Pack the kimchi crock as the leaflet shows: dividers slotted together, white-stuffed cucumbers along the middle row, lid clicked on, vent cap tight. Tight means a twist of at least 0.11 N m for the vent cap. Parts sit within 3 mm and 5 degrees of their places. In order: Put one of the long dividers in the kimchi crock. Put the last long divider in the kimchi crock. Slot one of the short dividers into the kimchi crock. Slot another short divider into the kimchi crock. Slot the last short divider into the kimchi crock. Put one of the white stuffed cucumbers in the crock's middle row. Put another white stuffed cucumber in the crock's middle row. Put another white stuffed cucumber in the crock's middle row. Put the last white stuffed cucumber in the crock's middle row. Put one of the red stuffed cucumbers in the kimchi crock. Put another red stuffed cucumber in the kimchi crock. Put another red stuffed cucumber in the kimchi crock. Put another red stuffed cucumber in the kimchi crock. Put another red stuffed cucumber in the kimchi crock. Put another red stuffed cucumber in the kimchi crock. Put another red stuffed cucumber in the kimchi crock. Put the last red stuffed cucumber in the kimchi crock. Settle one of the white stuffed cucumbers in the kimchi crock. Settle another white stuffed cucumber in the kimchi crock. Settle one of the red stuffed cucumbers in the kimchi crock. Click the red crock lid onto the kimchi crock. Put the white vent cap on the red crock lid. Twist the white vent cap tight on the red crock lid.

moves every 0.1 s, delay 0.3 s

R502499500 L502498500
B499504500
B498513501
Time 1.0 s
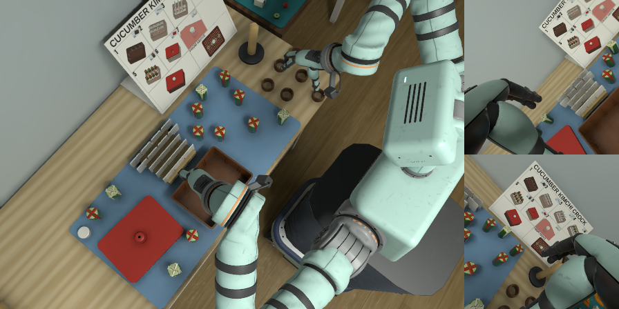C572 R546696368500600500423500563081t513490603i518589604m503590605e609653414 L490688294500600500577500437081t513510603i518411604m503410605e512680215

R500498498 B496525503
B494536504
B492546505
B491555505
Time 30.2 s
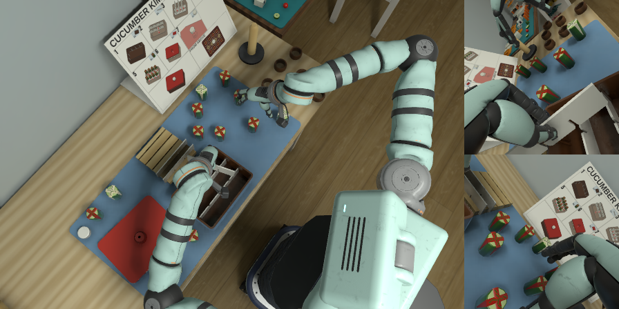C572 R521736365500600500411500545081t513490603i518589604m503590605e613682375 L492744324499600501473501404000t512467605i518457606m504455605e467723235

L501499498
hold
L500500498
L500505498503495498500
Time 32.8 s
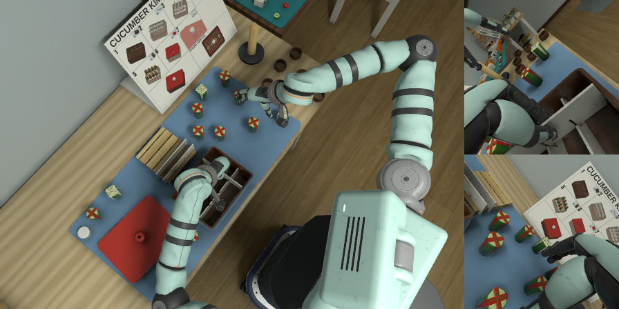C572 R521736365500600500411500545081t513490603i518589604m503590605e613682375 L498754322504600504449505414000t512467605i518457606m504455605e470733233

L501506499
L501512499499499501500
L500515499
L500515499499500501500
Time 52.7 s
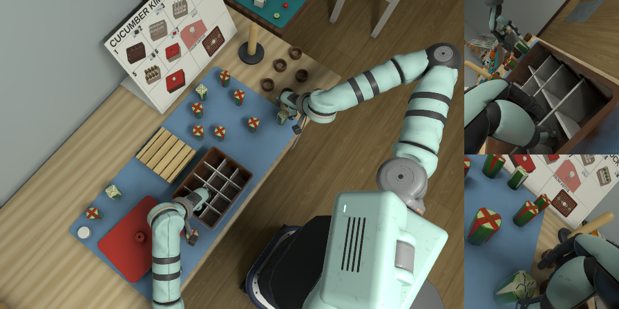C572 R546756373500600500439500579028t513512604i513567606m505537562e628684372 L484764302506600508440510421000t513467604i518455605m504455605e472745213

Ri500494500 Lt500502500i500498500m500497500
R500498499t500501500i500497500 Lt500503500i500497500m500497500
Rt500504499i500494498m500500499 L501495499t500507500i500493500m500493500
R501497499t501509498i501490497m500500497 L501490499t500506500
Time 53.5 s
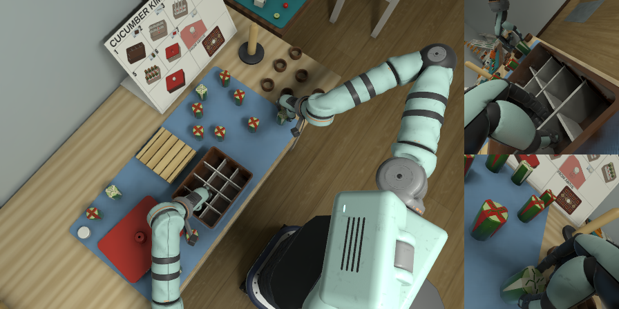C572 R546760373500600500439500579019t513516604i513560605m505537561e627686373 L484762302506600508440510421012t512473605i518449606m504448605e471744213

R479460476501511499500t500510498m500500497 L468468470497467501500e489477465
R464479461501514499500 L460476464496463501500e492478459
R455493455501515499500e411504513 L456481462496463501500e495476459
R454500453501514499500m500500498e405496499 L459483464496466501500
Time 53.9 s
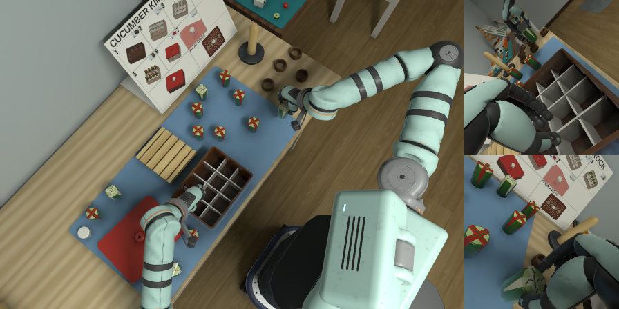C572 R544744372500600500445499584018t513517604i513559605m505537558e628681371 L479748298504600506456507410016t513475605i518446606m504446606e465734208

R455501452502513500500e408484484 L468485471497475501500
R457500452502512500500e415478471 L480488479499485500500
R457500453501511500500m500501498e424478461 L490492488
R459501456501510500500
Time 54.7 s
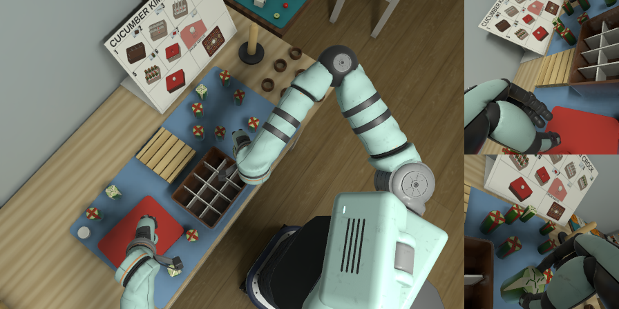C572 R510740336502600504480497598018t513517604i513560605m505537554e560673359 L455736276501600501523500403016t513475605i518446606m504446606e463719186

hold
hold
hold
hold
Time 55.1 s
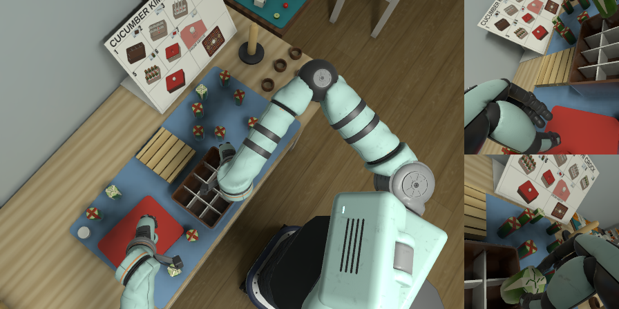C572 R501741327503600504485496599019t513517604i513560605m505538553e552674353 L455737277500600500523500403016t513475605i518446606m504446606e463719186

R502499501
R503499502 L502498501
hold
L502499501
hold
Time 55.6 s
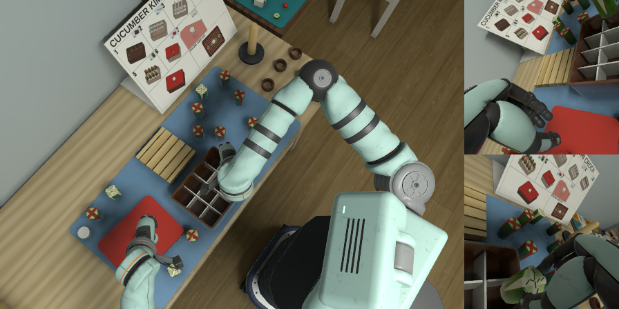C572 R501741327503600504485496599019t513517604i513560605m505538553e552674353 L455737277500600500523500403016t513475605i518446606m504446606e463720186

hold
R502510500
R502522499e494513500
R502529500e492512497
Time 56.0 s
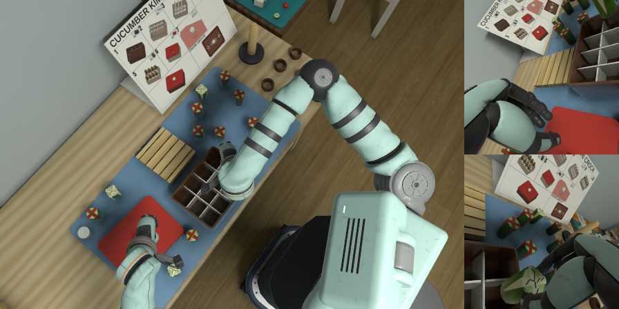C572 R502741327503600504485496599019t513517604i513560605m505538553e552674353 L455737277500600500523500403016t513475605i518446606m504446606e463720186

R501531500e492513497
R501525500499500501500e494513498
R502517500
R502507500
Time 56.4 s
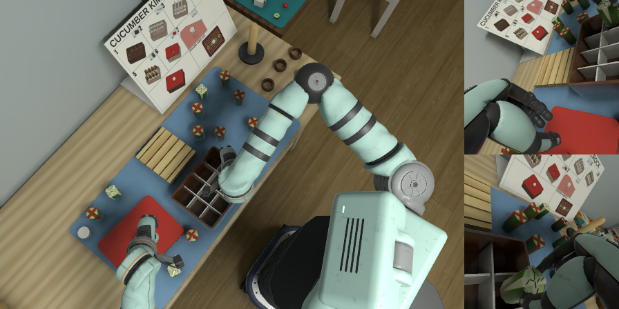C572 R502750327503600504485496599019t513517604i513560605m505538553e550678353 L455737277500600500523500403016t513475605i518446606m504446606e463720186

hold
L501498500
hold
hold
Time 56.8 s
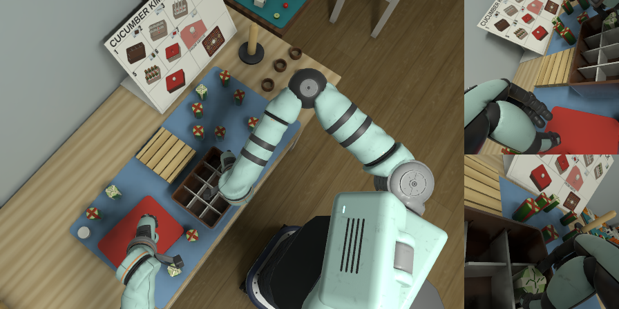C572 R502758327502600503485497599019t513517604i513560605m505538553e548682352 L455737277500600500523500403016t513475605i518446606m504446606e463720186

Lt500504501i499495501m500503498
Lt500514502i498483502m500513488
Lt500527501i497472500m501516473
Lt500530498i496470497m501514464
Lt500524497i496479496m501506472
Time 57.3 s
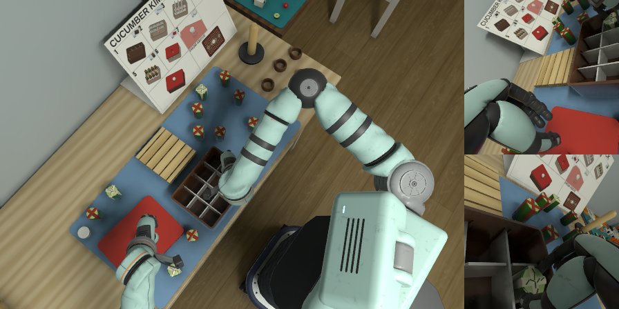C572 R502758327502600503485497599019t513517604i513560605m505538553e548682352 L455737277500600500523500403017t512475605i518446606m504447605e463720186

hold
Lm500501495
Lm500500496
Rt501507499i501493499 L502499499t500494501i500503501
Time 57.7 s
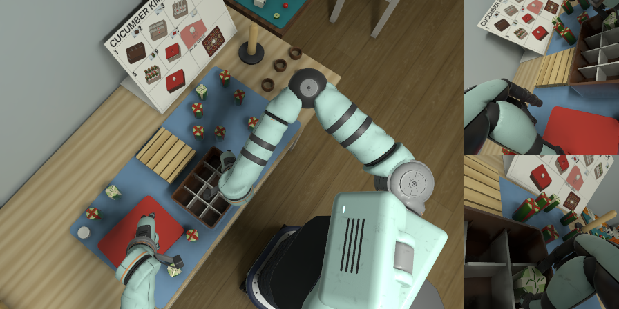C572 R502758327502600503485497599019t513517604i513560605m505538553e548682352 L455737277500600500523500403053t513504605i514414605m505464570e463720186

R501499500t500503500i500498500 L505503492500498500500t500488501i500508501m500499497
Rt500499500i500501500 L509509482500496500500t500484501i500512501
Rt500499500i500501500 L514516471500492500500t500487500i500512500
Rt500498500i500502500 L518522463500489500500t500489500
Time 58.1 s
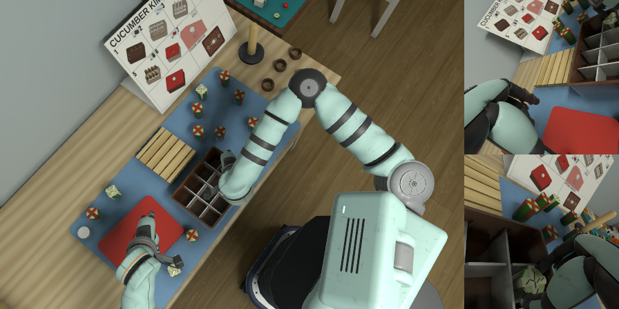C572 R502758327502600503485497599019t513517604i513560605m505538553e548682352 L455737277500600500523500403059t512509603i513412604m505464564e463720186

R502499500t500498500i500502500 L519525460500488500500t500494500i500507499
R502497500t500496500i500504500 L518525463499489500500t500494500i500502500e524503462
R501485501500499500500i500505500 L512523476499494500500t500491499i500506500m500500498
R499475506500497500500t500498500 L506520489499498500500t500499500i500504500m501500500
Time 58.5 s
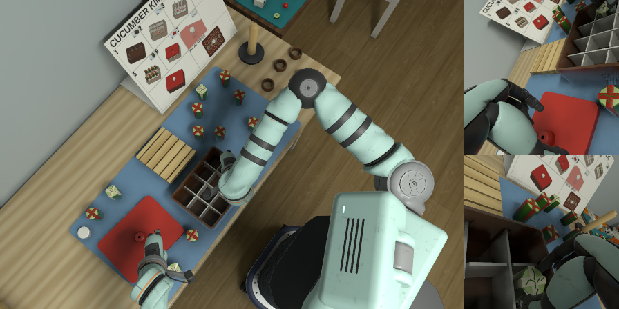C572 R502758327502600503485497599022t512515604i513561605m505538553e548682352 L460744265500600501534501406035t512493604i513426605m505463562e469720172

R493477525500492500500i500503500m500500501 L503511496t500498500i500505500
R487485545499486500500m500499504 Lt500503500i500501500m500500501
R484493556499484500500m500500505
R483499560499483501500m500500505 Lt500502500
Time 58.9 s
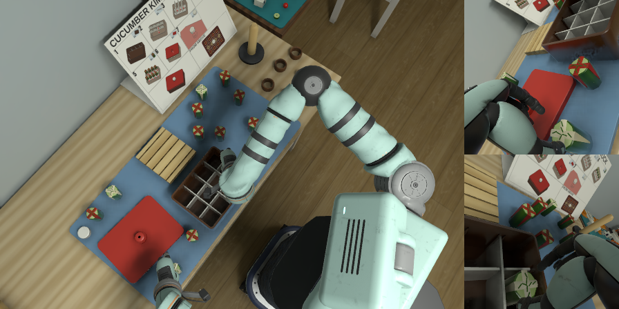C572 R501753328502600503483497599027t512512604i513566605m505538553e550678353 L465755254500600500544500410025t512485604i513432605m505463561e478722160

R483501560499481501500m500500505 L501499500
R483501559499481501500m500499504
R482500560499482502500m500499504
R482500561500482502500
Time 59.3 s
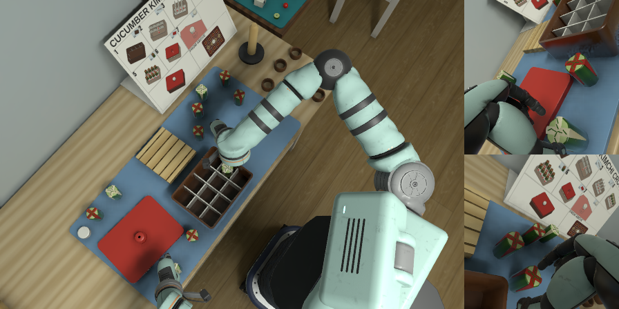C572 R494749350502600502461499592028t512512604i513567605m505537557e563678363 L465756254500600500544500410027t512488604i513433605m505463562e478723160

R483501560500483502500m500500501
R484503556500486502500
R489510540500491502500
R494516522500496501500
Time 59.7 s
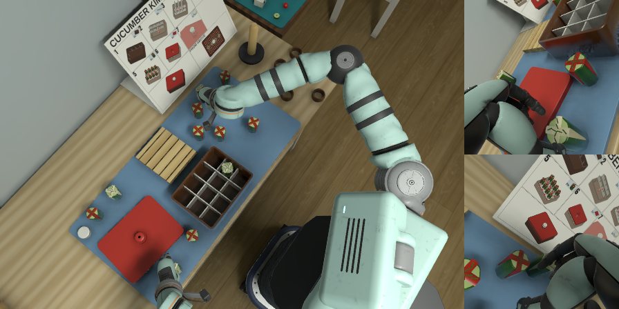C572 R485750376502600501437501578027t512512604i513567605m505536562e571684369 L465756254500600500544500410027t512488604i513433605m505463562e478723160

R498512509
hold
hold
hold
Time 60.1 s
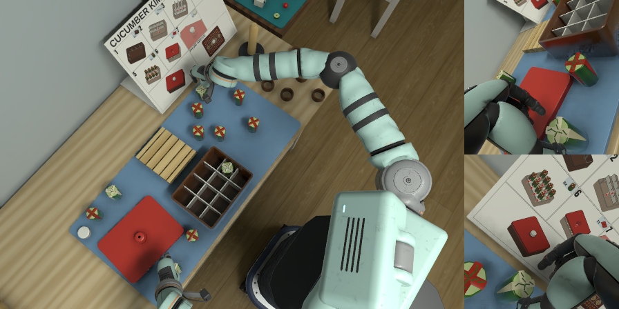C572 R480755394501600500426501568027t512512604i513567605m505536562e569692370 L465756254500600500544500410027t512488604i513433605m505463562e478723160

hold
hold
hold
R501498498
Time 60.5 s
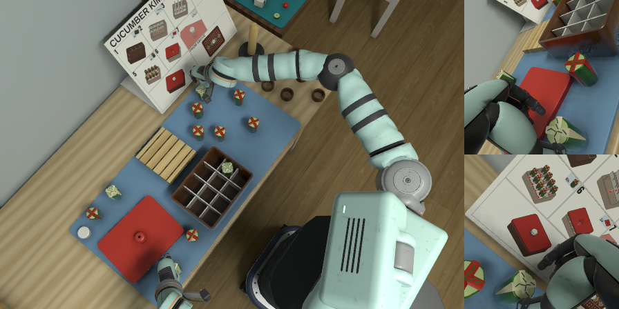C572 R479756394500600500426500568027t512512604i513567605m505536562e569693370 L465756254500600500544500410027t512488604i513433605m505463562e478723160

hold
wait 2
L501507500t501495500i500505500
L502514500
L502510499t500495500i500505500
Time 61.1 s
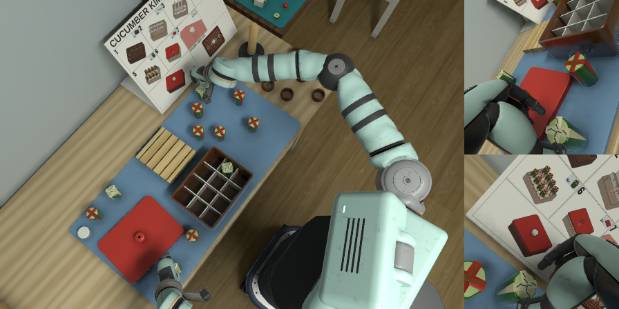C572 R479756394500600500426500568027t512512604i513567605m505536562e569693370 L465756254500600500544500410027t512488604i513433605m505463562e478723160

Lt500496500i500505500
Lt500496500i499500500
Lt500499500i500502500
Lt500495499i500506499m500500499
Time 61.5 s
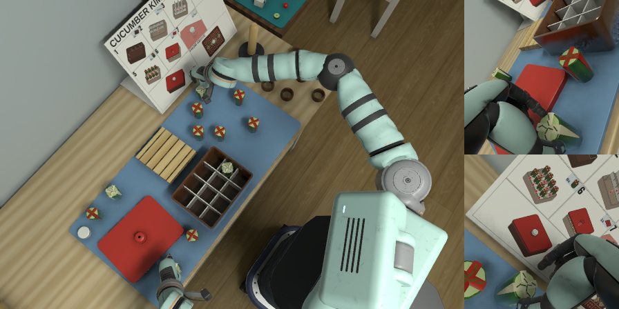C572 R479756394500600500426500568027t512512604i513567605m505536562e569693370 L466760254500600500544500410022t513485604i513437605m505463562e479726159

L501497500t500492498i501511498m500500497
L501487500i501510498
L501473500500501500500t500490498i501510498m500500497
L502457503500504500500m500500497
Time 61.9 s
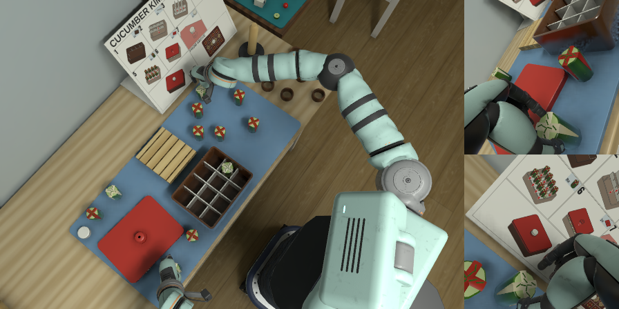C572 R479756394500600500426500568027t512512604i513567605m505536562e569693370 L466760254500600500544500410020t513483605i513437606m505463562e480726159

L504449509499506501500e482470513
L510461527499509501500t501491499m500500497e474489534
L516479546499511500500e469507556
L519492556499511500500e471515568
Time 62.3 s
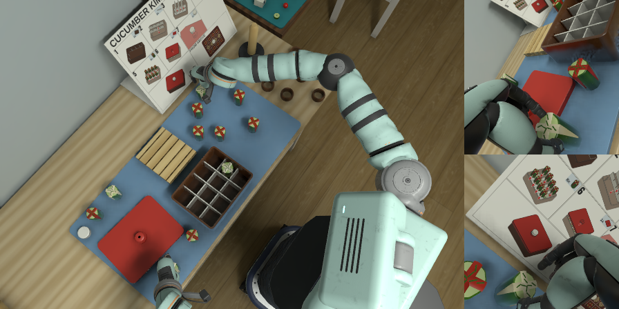C572 R479756394500600500426500568027t512512604i513567605m505536562e569693370 L466750254500600500541500409018t512482604i513439605m505463558e476717160

L521498558499510501500m500500498e479517571
L522502558499509501500
L522501555500508501500
L518501544500506501500m500499498
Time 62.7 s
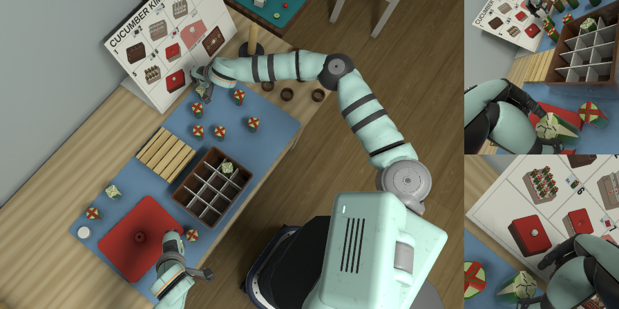C572 R479756394500600500426500568027t512512604i513567605m505536562e569693370 L470739268499600498530498404018t512482604i512439605m505463556e464717181

L512501531
L506500516501501500500
hold
hold
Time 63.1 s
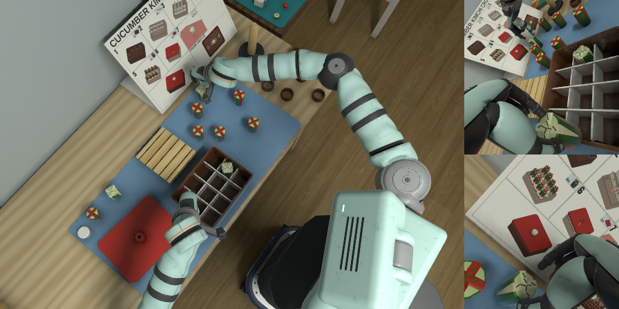C572 R479756394500600500426500568027t512512604i513567605m505536562e569693370 L479740295497600495516496401018t513482604i512439605m505463554e460720208

L501499498501500500500
L501501499
L500511499500502500500
L499521499499503500500e506521498
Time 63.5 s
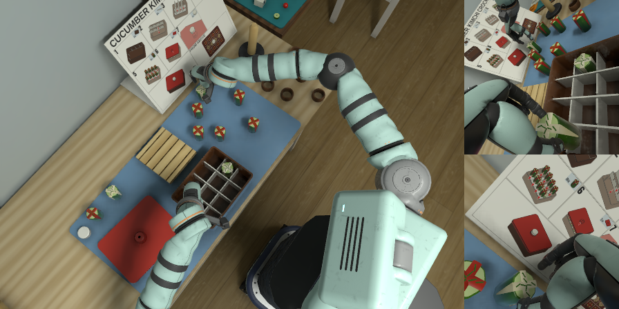C572 R479756394500600500426500568027t512512604i513567605m505536562e569693370 L480741299497600496515496401019t513482604i512439605m505462552e460721213

L500528499
L501531499
L501525499
L501517499
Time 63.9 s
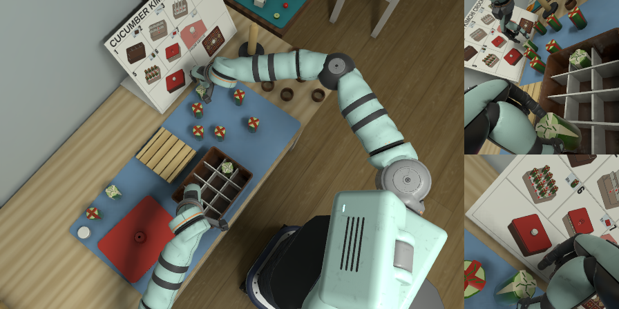C572 R479756394500600500426500568027t512512604i513567605m505536562e569693370 L480746299497600495513496401019t513482604i512439605m505462552e462725212

L501507500
L501501500
hold
hold
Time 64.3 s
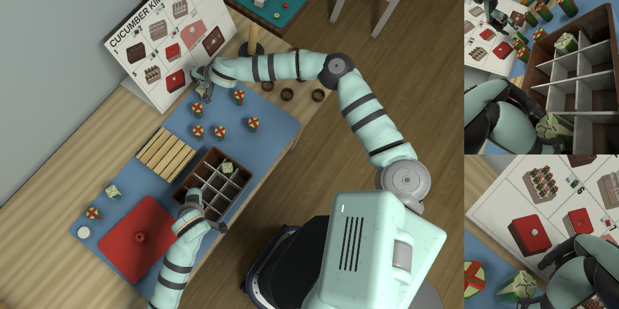C572 R479756394500600500426500568027t512512604i513567605m505536562e569693370 L480757299497600495513496401019t513482604i512439605m505462552e465733209

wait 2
L500498499
L500498498
hold
L501498499
hold
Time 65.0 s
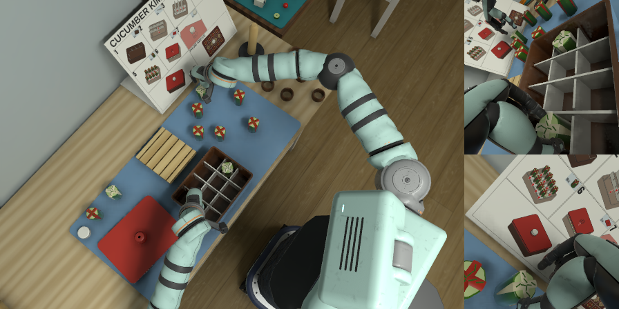C572 R479756394500600500426500568027t512512604i513567605m505536562e569693370 L480758299497600495513496401019t513482604i512439605m505462552e465734209

hold
R501507499t501505500i500495500 Lt500495499i501505499
R501515499 Lt499500500i500501500
R501511499 Lt500501500i500499500
Rt500504500i500495500 Lt500502500i500498500
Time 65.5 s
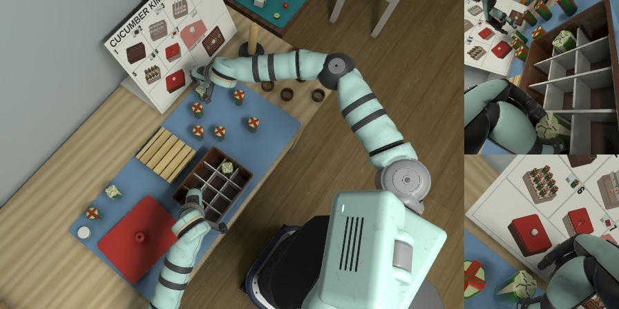C572 R479756394500600500426500568027t512512604i513567605m505536562e569693370 L480758299497600495513496401019t513482604i512439605m505462552e465734209

Rt500499500i500495500 Lt500502500i500498500
R501498499t500501500i500499500 L501497499t500503500i500497500
Rt500505499i500496499m500500499 L501487499t500504500i500496500m500501504
R501496499t501510498i501493498m500500497 L496477500500498501500t500504500m500500505
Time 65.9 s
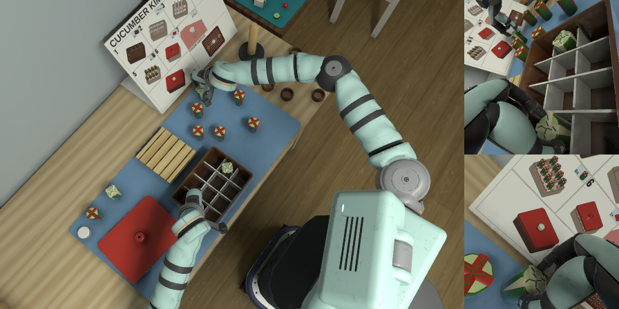C572 R479761394500600500426500568020t513516605i513562605m505536562e568695370 L480758299497600495513496401022t512484605i512437605m505462552e465734209

R501486499500499500500t501510498i501492498 L478478503500494500500t500504500m500500505
R501472498500497500500t501510498i501491498m500500497 L460484506501490499500t500501500m500500505
R501456496500493500500m500500497 L449492507502488500500m500500505e500498503
R503447489500488500500t500509499 L445497508502487500500m500501504
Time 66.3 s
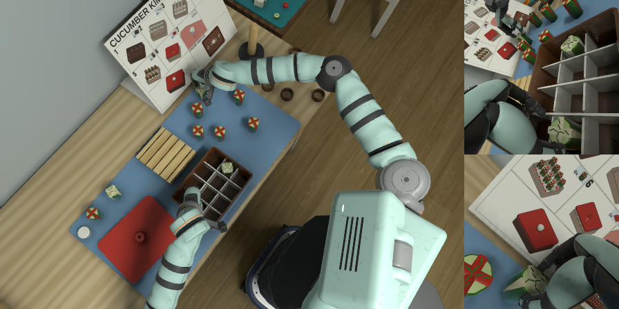C572 R479760394500600500426500568019t513517604i513561605m505537561e568695370 L478752299497600495515496401027t512488605i512434605m505463556e463730210

R507459469500483500500m500500497 L444500508502486500500
R511478449500480500500 L444501508502485501500
R512492439500479500500 L443501508502485501500
R512498436499479500500m500500498 L444501508502486500500
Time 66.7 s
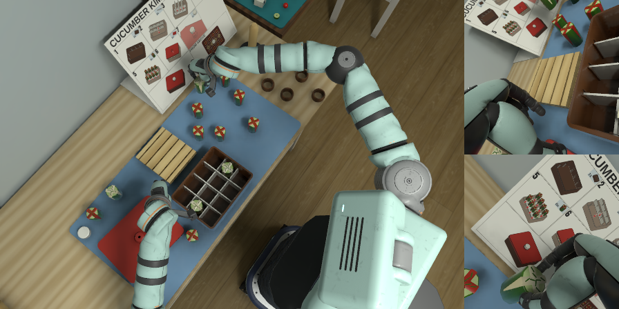C572 R480741390500600500418500557018t513518604i513560605m505537557e572687370 L455749303499600497533497406028t512489605i512433605m505463562e462727211

R513500436499479500500 L445502508502488501500
R513501435499480499500 L448504507502490501500
R513502435499480499500m500501498 L465509505501493501500
R513502435499481500500 L482514502
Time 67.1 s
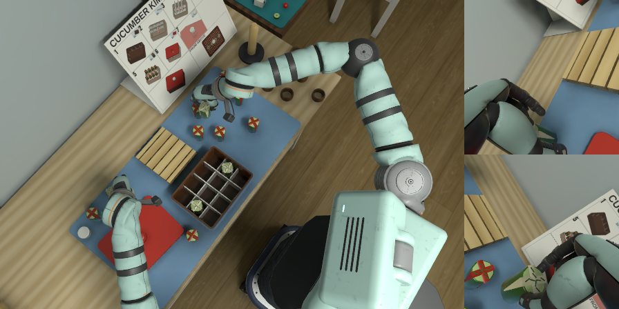C572 R485739364499600501404499529018t513518604i513560605m505537555e580682372 L430750306501600499552498415027t512489605i512433605m505464562e462725217

R514501436499482500500 L493510500
R513501438499484499500
R510500449499489499500
R507500464499493500500
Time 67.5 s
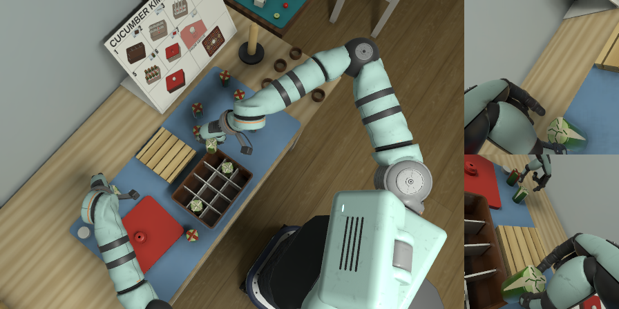C572 R491740337499600501400499500018t513518604i513560605m505538553e579681372 L416755308501600500559499419027t512489605i512433605m505464562e463723225

R505500481499496500500
hold
hold
hold
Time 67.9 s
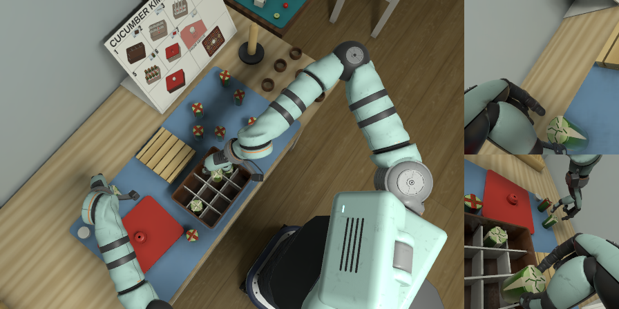C572 R494741318500600500401500486018t513518604i513560605m505538553e573680369 L416756308500600500559500419027t512489605i512433605m505464562e463724225

R501510500499500499500
R500523500499501498500
R500530500499501499500
R501532500
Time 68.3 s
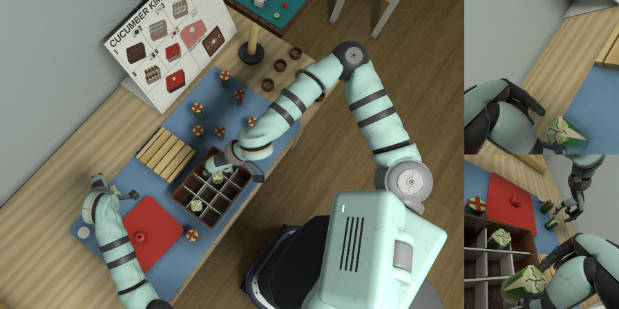C572 R495741318500600500401500485018t513518604i513560605m505538553e573680369 L416756308500600500559500419027t512489605i512433605m505464562e463724225

R501526499
R501517499
R502508500
R502501499
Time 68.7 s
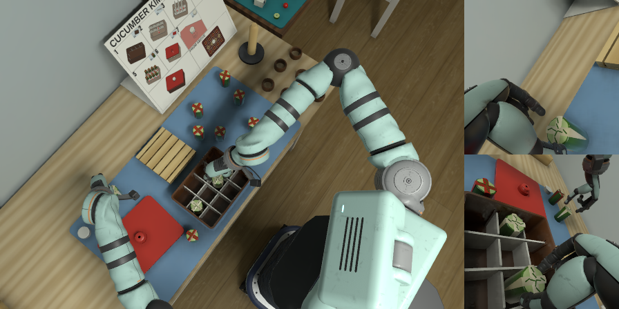C572 R494755318502600498401502486018t513518604i513560605m505538553e570688370 L416756308500600500559500419027t512489605i512433605m505464562e463724225

R501498499
hold
Rt501507499i501494499 L501500500t500497500i500503500
Rt500502500i500498500 L502507500t500495500i500505500
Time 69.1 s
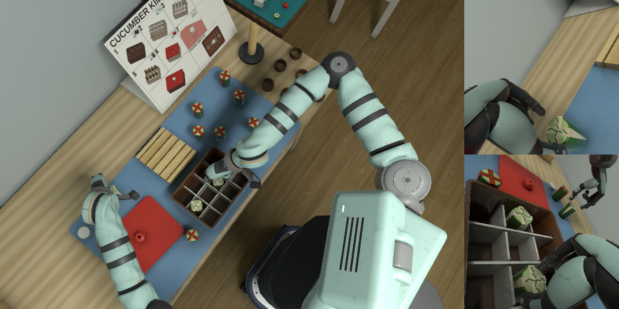C572 R495759318502600498401501486018t513518604i513560605m505538553e569691370 L416756308500600500559500419027t512489605i512433605m505464562e463724225

Rt500499500i500501500 L502513500
Rt500499500i500501500 L501510499t500495500i500505500
Rt500498500i500502500 Lt500496500i500505500
Rt500498500i500502500 Lt500501500i500502500
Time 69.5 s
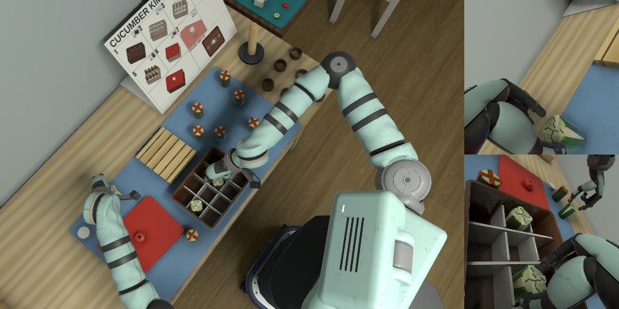C572 R494758318502600498401501486019t513517605i513561605m505538553e569691370 L416758309500600500559500419023t512486605i512436605m505464562e464725225

R501497500t500495500i500505500m500500501 Lt501497499i501504499
R501487500m500499505 Lt501492499i501507499m500500498
R501476503500502500500i500503500m500500505 L502496499t501490498i501509498m500500497
R501477522501507500500t500499500m500500505 L502486499t501490498
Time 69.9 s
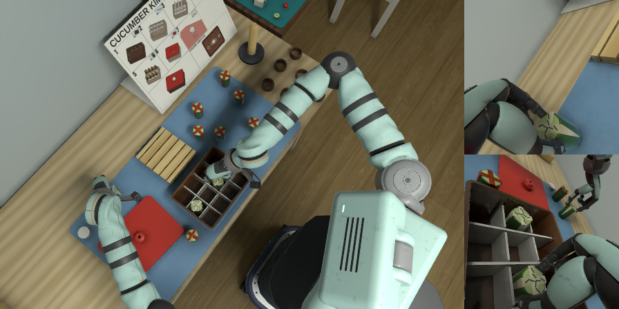C572 R494758318502600498401501486023t512515605i513563605m505538553e569691370 L416760308500600500559500419021t512485605i512438605m505464562e464726225

R502484542501512501500m500500505 L502474500t500490498i501510498m500500497
R503493553501515501500 L504459500500503500500m500500497
R503500557501515500500m500499503 L509450500500507500500
R503503558501514500500m500500502 L527459499500510500500m500500497
